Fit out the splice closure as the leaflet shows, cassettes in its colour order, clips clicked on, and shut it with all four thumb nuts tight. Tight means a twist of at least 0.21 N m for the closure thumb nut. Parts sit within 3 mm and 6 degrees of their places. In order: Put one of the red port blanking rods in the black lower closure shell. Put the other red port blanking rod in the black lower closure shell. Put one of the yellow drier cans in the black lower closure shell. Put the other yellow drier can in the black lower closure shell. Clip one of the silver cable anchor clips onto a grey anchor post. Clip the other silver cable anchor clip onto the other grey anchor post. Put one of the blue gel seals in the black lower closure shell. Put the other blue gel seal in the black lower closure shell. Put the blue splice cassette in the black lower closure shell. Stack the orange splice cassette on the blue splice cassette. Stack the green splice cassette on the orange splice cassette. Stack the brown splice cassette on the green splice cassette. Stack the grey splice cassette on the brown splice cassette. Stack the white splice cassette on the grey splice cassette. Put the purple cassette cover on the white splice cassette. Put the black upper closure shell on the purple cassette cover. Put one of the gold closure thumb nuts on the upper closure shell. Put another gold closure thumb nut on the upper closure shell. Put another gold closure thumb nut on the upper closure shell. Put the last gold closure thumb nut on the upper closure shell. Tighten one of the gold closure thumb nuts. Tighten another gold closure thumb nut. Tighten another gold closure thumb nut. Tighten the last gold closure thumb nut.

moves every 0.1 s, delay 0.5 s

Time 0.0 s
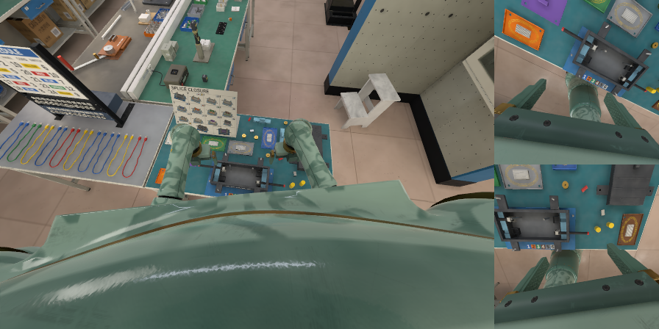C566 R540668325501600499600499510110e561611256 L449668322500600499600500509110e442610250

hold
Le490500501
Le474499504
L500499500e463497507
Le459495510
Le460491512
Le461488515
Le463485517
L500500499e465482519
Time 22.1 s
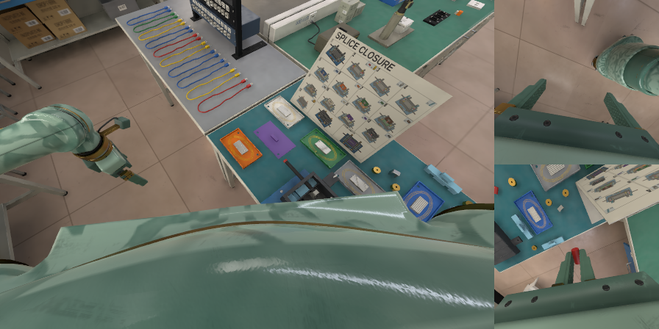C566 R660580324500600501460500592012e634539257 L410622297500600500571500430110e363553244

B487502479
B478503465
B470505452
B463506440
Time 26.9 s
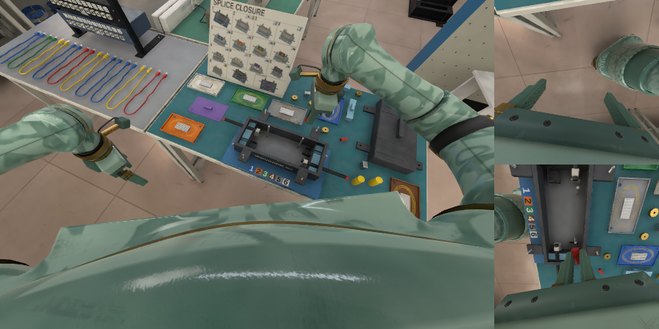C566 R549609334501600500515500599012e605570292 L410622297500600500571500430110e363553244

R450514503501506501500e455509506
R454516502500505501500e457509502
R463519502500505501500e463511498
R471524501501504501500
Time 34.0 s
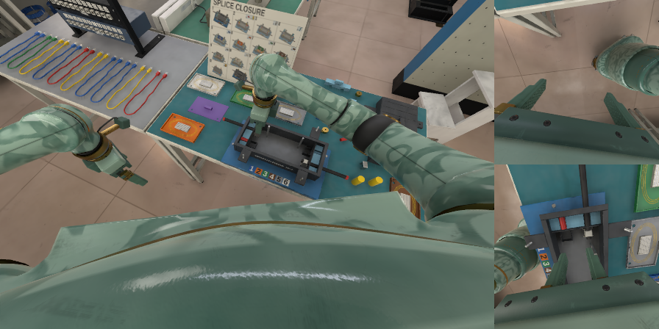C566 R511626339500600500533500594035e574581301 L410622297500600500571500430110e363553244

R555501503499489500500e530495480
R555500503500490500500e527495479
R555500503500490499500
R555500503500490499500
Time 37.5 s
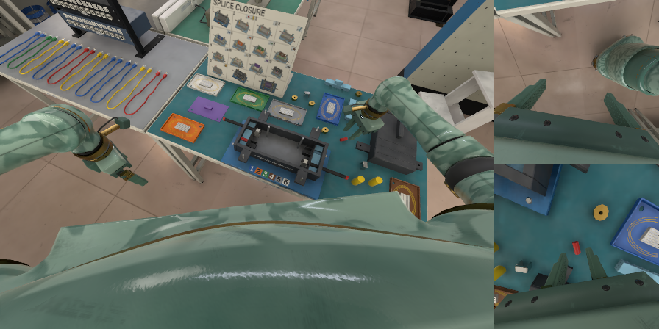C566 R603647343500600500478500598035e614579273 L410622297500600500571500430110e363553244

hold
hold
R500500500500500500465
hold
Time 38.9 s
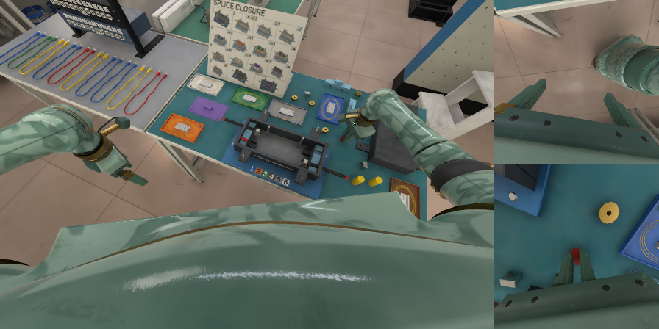C566 R603655343500600500478500598012e610583274 L410622297500600500571500430110e363553244

R480459488499511501500
R468471481499516501500
R462485477499518501500
R460495476499519501500
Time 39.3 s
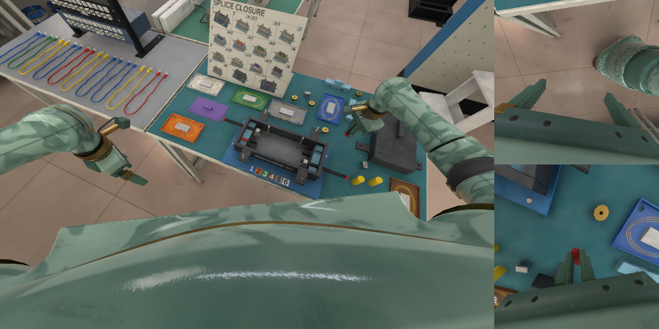C566 R603642343500600500478500598012e615577272 L410622297500600500571500430110e363553244

R460500475499520501500e498505499
R461502476499519501500
R463508478499517501500
R468514481499515501500
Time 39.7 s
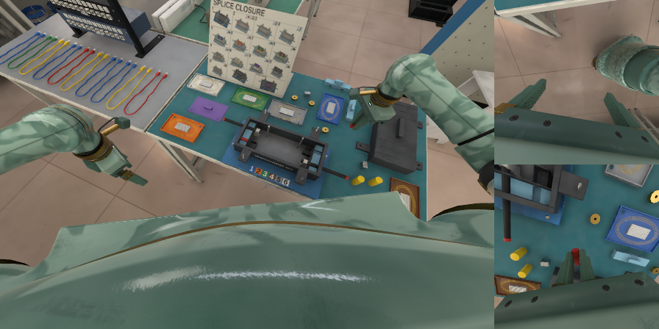C566 R597627340500600501490499599012e621570271 L410622297500600500571500430110e363553244

R477521486499513501500
R486524492500509500500
R493523496500506500500
R498518498
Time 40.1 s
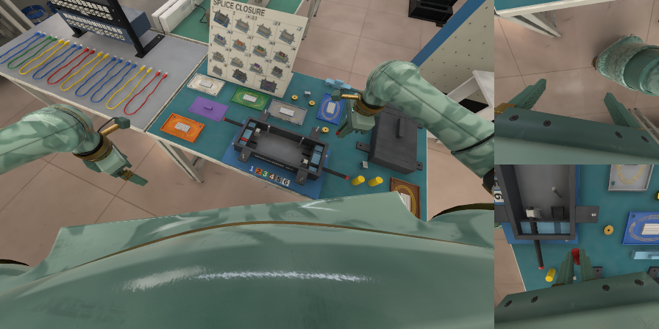C566 R579624329500600501521499598012e621570270 L410622297500600500571500430110e363553244

R499510499
R500503500
hold
hold
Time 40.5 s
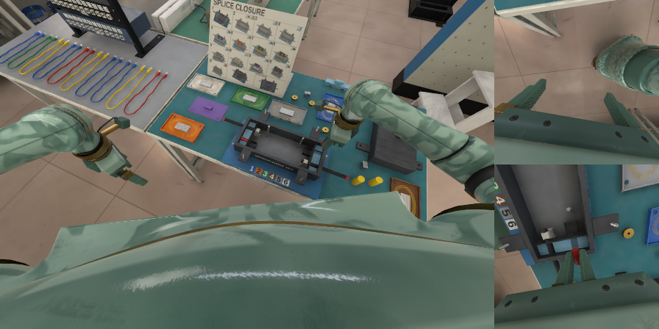C566 R569633323500600500539500592012e617576270 L410622297500600500571500430110e363553244

hold
hold
R499501500
R499502500
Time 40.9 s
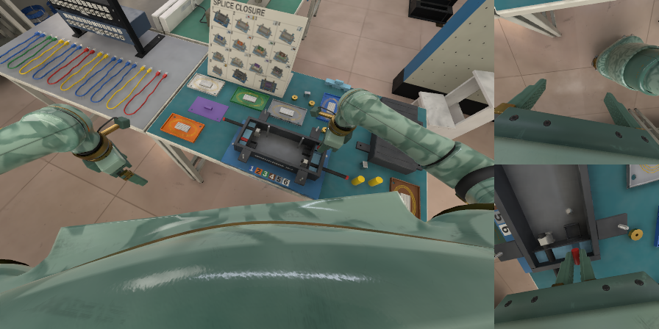C566 R568637323500600500541500591012e616578269 L410622297500600500571500430110e363553244

R499504500
R499505500
R500505500
R501505499
R501505499
R501505500
R501505500
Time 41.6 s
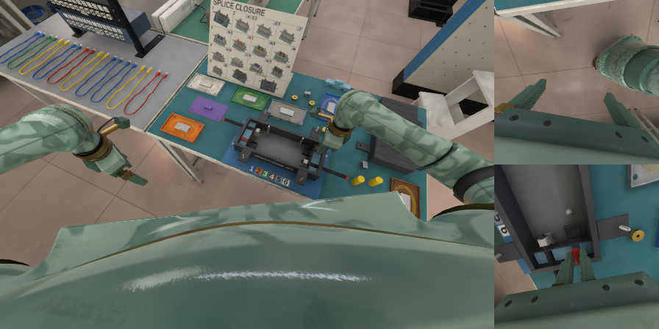C566 R568639323500600500541500591012e616579269 L410622297500600500571500430110e363553244

R500505500
R500505500
R500505500
R500505499
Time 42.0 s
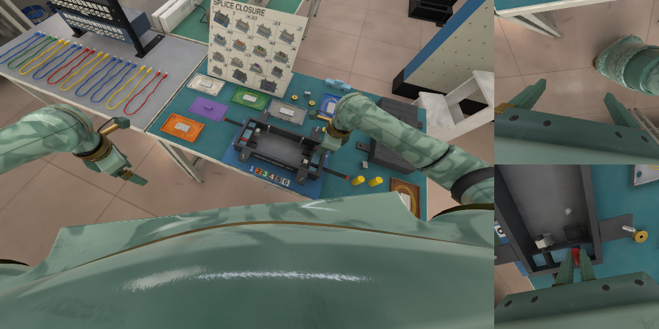C566 R568641323500600500541500591012e615580269 L410622297500600500571500430110e363553244

R500506499
R500500500
hold
hold
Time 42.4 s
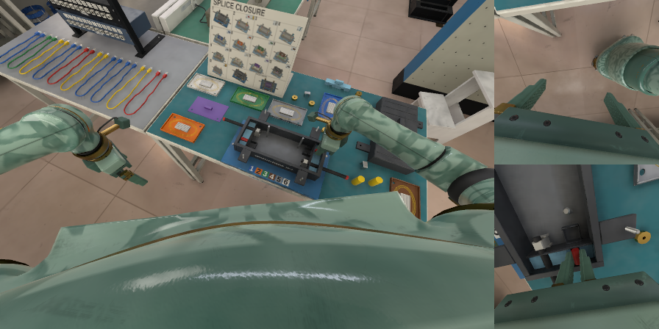C566 R568643323500600500541500591012e615581268 L410622297500600500571500430110e363553244

hold
hold
hold
R500500499500500500511
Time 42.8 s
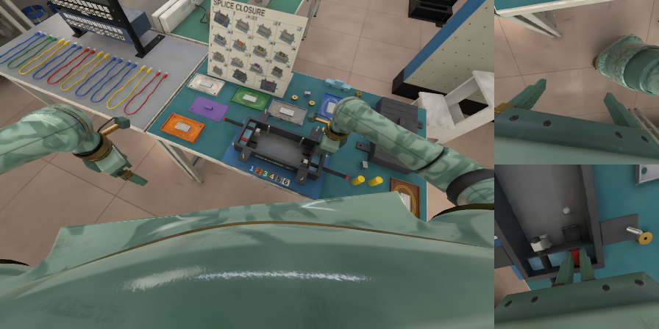C566 R568644323500600500541500591012e614581268 L410622297500600500571500430110e363553244

hold
hold
hold
hold
R500494499
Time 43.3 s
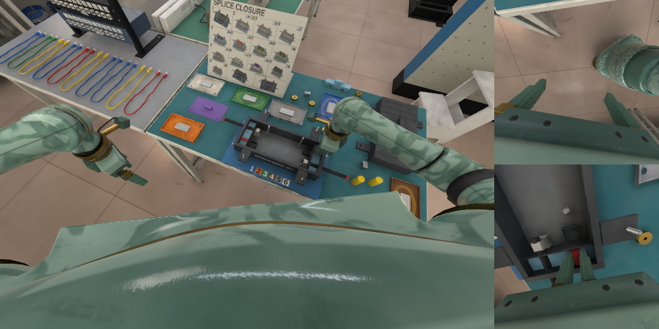C566 R568644323500600500541500591012e614581268 L410622297500600500571500430110e363553244

R500485499
R501476500
R503469499
R511468494
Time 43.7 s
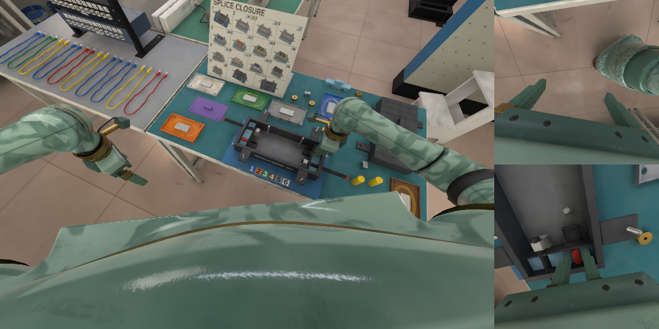C566 R568644323500600500541500591023e614581268 L410622297500600500571500430110e363553244

R522469488500500500524
R533478481
R542489476
R546498475
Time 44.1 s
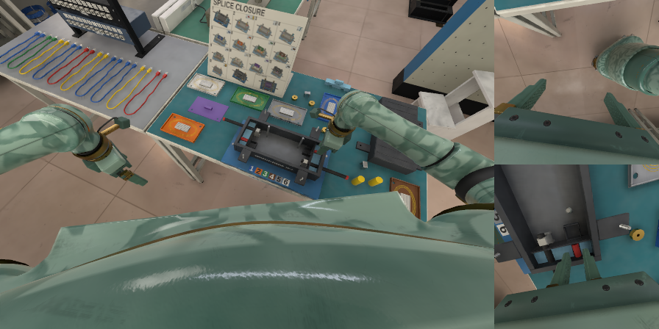C566 R568637322500600500541500591023e616578269 L410622297500600500571500430110e363553244

R546500475
R545500475
R545499475
R543500477
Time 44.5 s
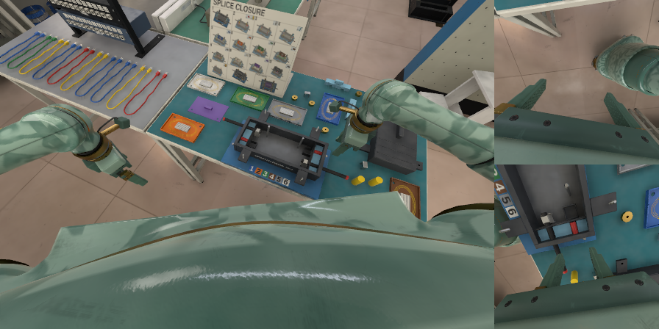C566 R579626316500600500541500591047e625566265 L410622297500600500571500430110e363553244

R541501478500500500500
R536508481
R529516485
R520522489
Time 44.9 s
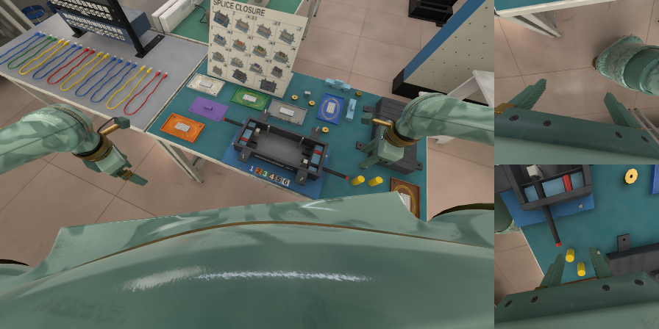C566 R598626305500600500541500591047e635540254 L410622297500600500571500430110e363553244

R511523493
R505522497
R501518499
R500512500
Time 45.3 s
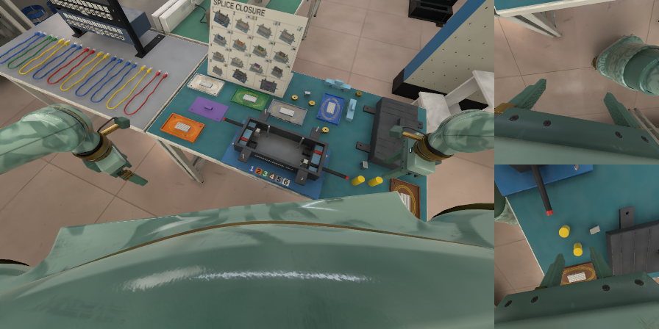C566 R614628296500600500541500591047e634519253 L410622297500600500571500430110e363553244

R500505500
hold
hold
hold
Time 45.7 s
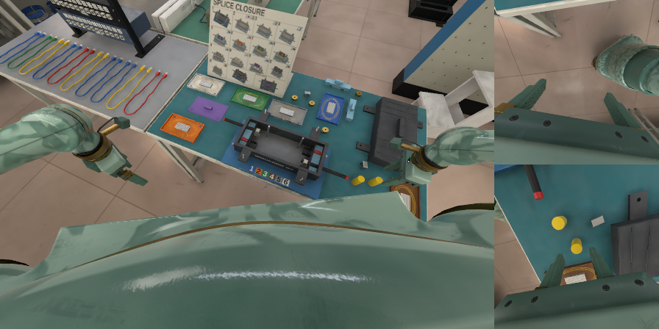C566 R619638294500600500541500591047e634524253 L410622297500600500571500430110e363553244

R500505500
R500510500
R500514499
R501516499
R501515500
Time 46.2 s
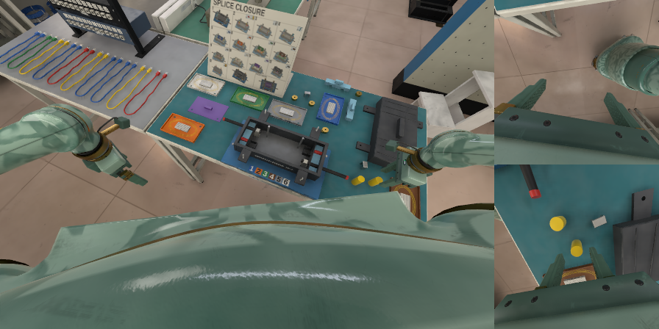C566 R619640294500600500541500591047e635528253 L410622297500600500571500430110e363553244

R500512500
R500507500
R500503500
R500501500
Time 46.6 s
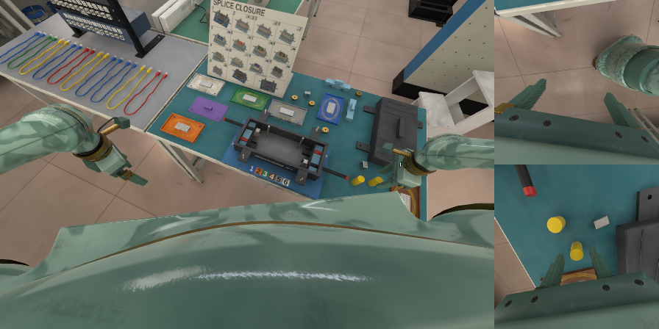C566 R619644294500600500541500591047e635532253 L410622297500600500571500430110e363553244

hold
hold
R500500499500500500460
R500500500500500500460
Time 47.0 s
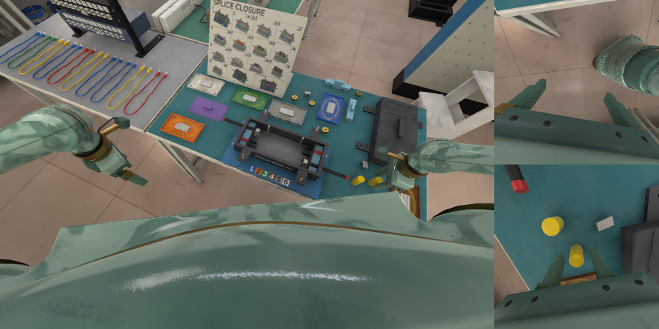C566 R619649294500600500541500591047e635537252 L410622297500600500571500430110e363553244

R500499500500500500470
R500499500
hold
hold
R500490500
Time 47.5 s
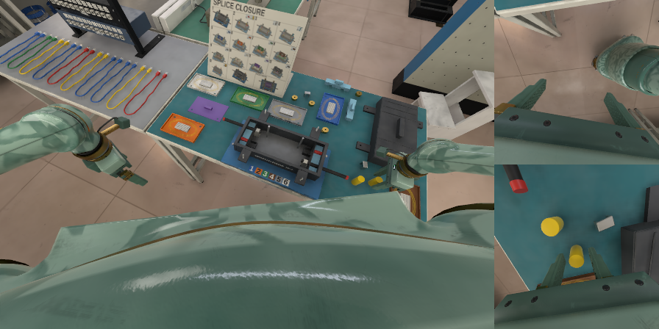C566 R619650294500600500541500591030e635538252 L410622297500600500571500430110e363553244

R500479500
R500468499
R499462499
R496455501500500500500
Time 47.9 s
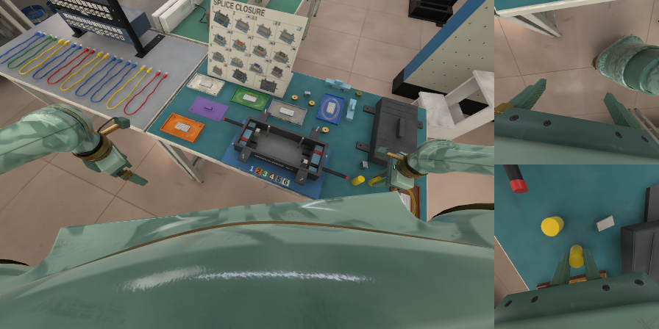C566 R619649294500600500541500591023e635538252 L410622297500600500571500430110e363553244

R491452504
R477460512
R463473519
R454487524
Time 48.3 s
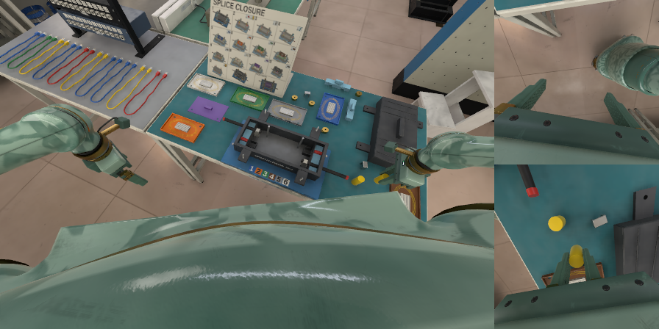C566 R619642294500600500541500591023e635529253 L410622297500600500571500430110e363553244

R451496526
R453500524e508592496
R458500522e495606498
R456499525e480595515
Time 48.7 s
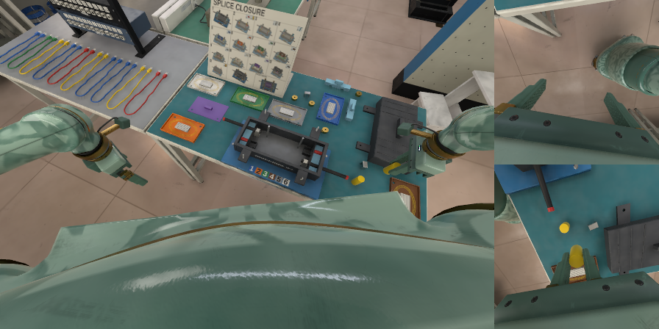C566 R612622298501600500541499591023e632513253 L410622297500600500571500430110e363553244

R451500527e469574532
R449500528
R452501526
R459508521
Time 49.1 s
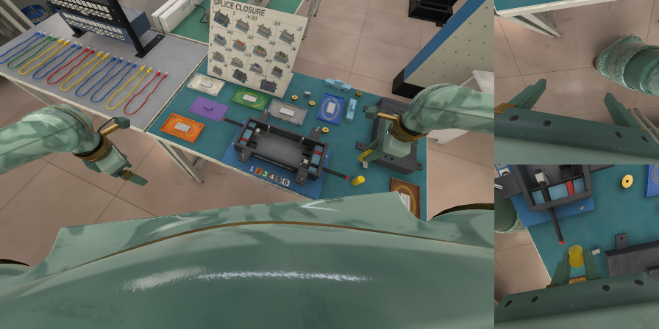C566 R592620308500600500541501591023e635536254 L410622297500600500571500430110e363553244

R468518517
R479525511
R489527506e484521498
R497525501e490517493
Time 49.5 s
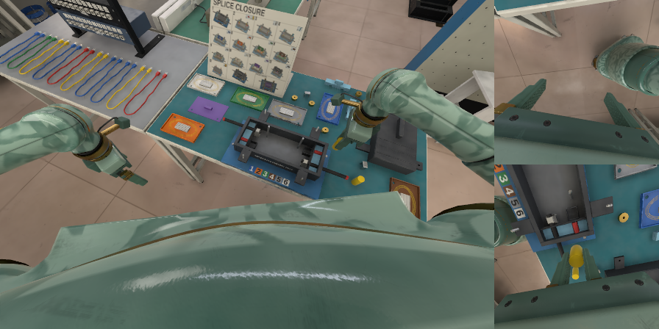C566 R572620319500600500541500591023e624568265 L410622297500600500571500430110e363553244

R500521500
R501514500
hold
hold
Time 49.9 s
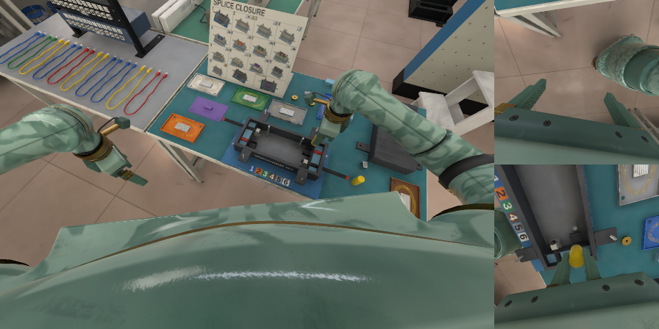C566 R560628326500600500541500591023e612579276 L410622297500600500571500430110e363553244

hold
hold
R501500499
R501501499
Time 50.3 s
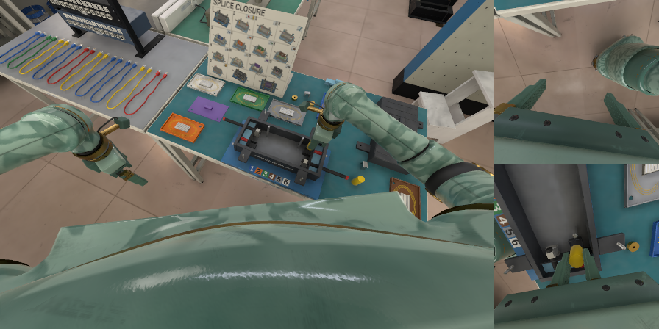C566 R560636326500600500541500591023e608584273 L410622297500600500571500430110e363553244

R501502498
R501504499
R501505499
R500505499
R500505500
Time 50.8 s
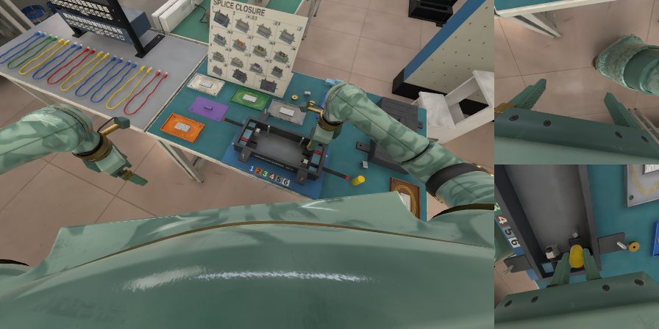C566 R560636326500600500541499591023e608585273 L410622297500600500571500430110e363553244

R500505500
R500505500
R500505500
R500506500
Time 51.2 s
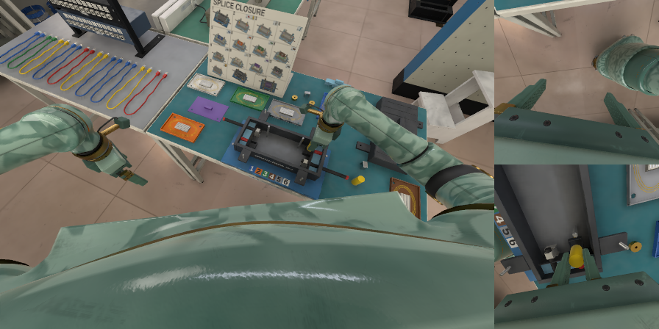C566 R560638326500600500541500591023e608585272 L410622297500600500571500430110e363553244

R500506499
R500505499
R500505500
R501506500
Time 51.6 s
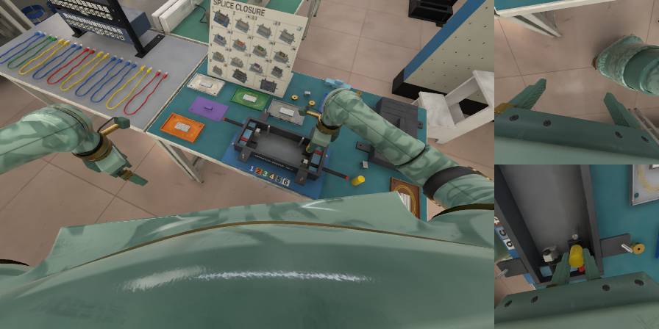C566 R560640326500600500541500591023e608586272 L410622297500600500571500430110e363553244

R500506499
R500505499
R500505500
R501505500
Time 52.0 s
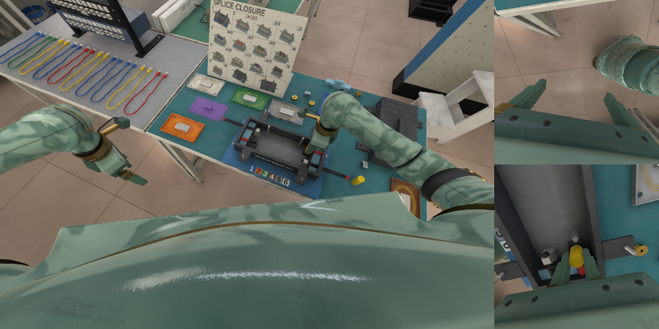C566 R560643326500600501541500591023e607587271 L410622297500600500571500430110e363553244

R501505500
R500500500
hold
hold
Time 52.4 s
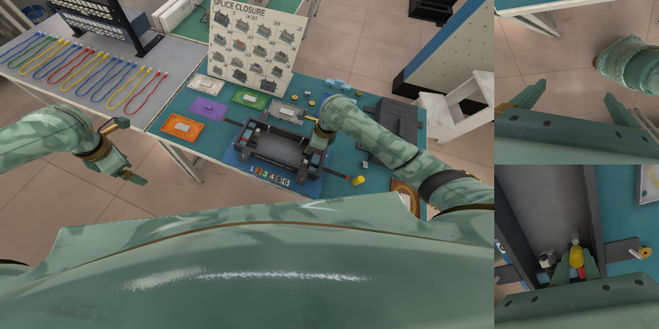C566 R560645326500600500541500591023e606588271 L410622297500600500571500430110e363553244

hold
hold
hold
R501500500500500500511
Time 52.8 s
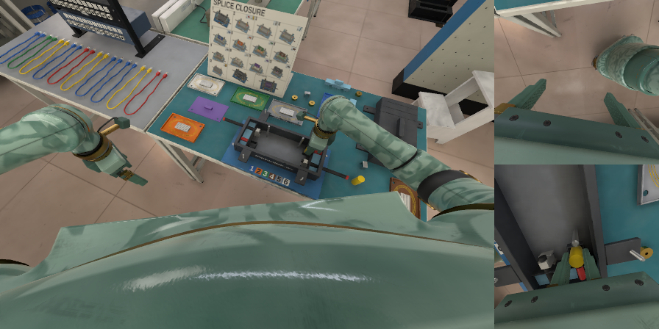C566 R560646326500600500541499591023e606588271 L410622297500600500571500430110e363553244

hold
hold
hold
hold
hold
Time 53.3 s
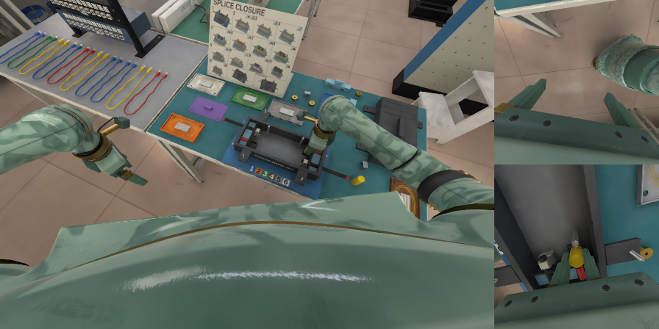C566 R560646326500600500541500591023e606588271 L410622297500600500571500430110e363553244

Re496505497
Re489514491
Re482521487
R500500499e478523486
Re475522486
R500500499e476519488
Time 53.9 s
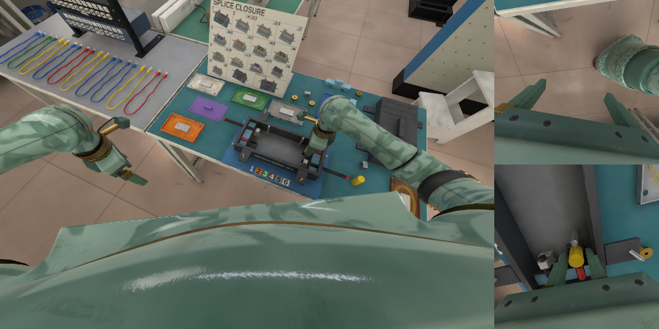C566 R560646326500600500541499591034e606588271 L410622297500600500571500430110e363553244

Re485511493
hold
hold
R500490500500500500512
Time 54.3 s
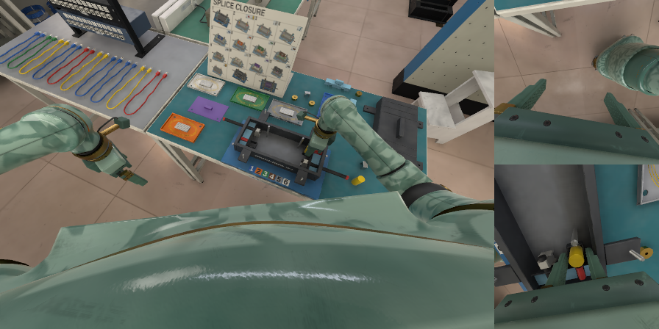C566 R560646326500600500541500591034e600596266 L410621297500600500571500430110e363553244

R501479499
R502470498
R505465497
R515465489e527480503
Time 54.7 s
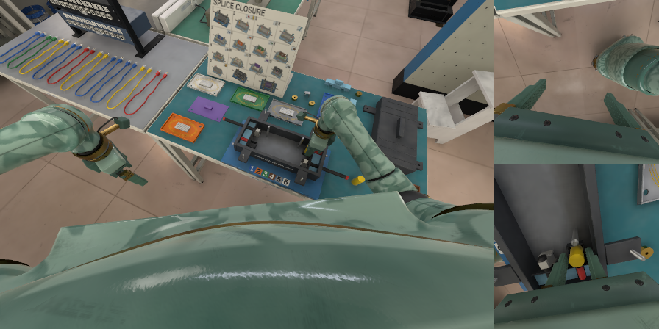C566 R560646326500600501541499591034e593601263 L410622297500600500571500430110e363553244

R527469480e535477490
R538482473e536480474
R544493469e532484461
R546499467e525488453
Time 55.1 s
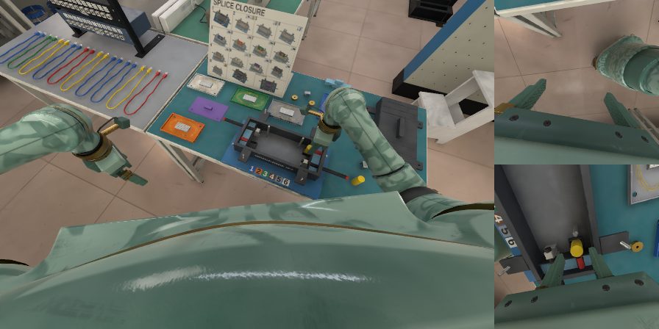C566 R561636325500600501541499591046e596598265 L410622297500600500571500430110e363553244

R546500467e518489450
R545501468499501499500e511492451
R542503470e502496455
R537511474e493504460
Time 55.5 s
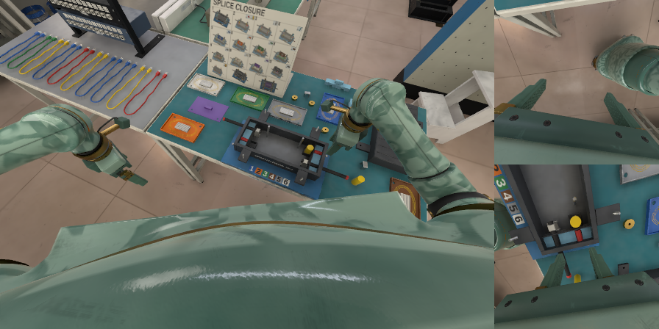C566 R573626317500600501541499591046e610590260 L410622297500600500571499430110e363553244

R530518479e485511468
R520524485e480516478
R511525491e479517487
R506524496e481515493
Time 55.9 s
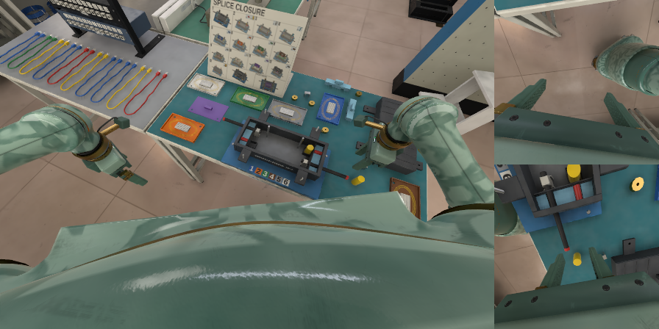C566 R591626303500600501541499591046e617586240 L410622297500600500571500430110e363553244

R502519498e486510497
R500511499e492506499
Re497502500
hold
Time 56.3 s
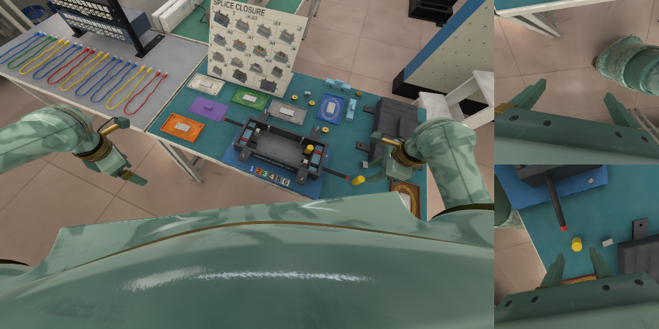C566 R602633296499600500541500591046e611590226 L410621297500600500571500430110e363553244

hold
hold
R500505500
R499511501
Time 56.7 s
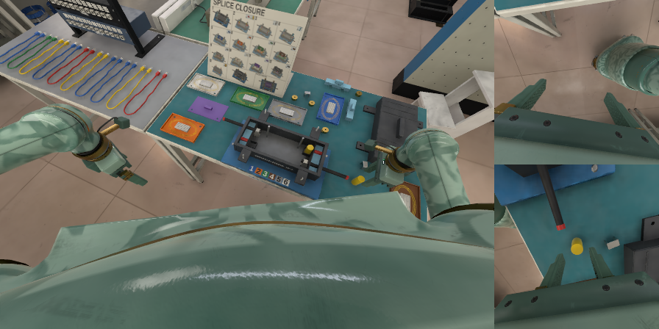C566 R603640295500600500542500591046e605595223 L410621297500600500571500430110e363553244

R498515502
R499516502500499500500e489509501
R499515501e489508501
R499512500500500500500
R500507500
